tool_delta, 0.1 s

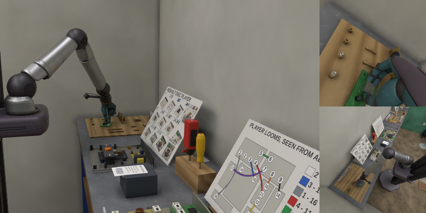R -300 519 2003, 7 100 0, 1 0 100, 19, tips 15 28 124, 23 62 125, 6 62 125, -10 40 58, -21 40 53. Base. Camera 1368, 0 21 98, 100 -1 0

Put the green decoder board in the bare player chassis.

R492489478500500499485t501514496i499494498m500494497r500501498l500501498
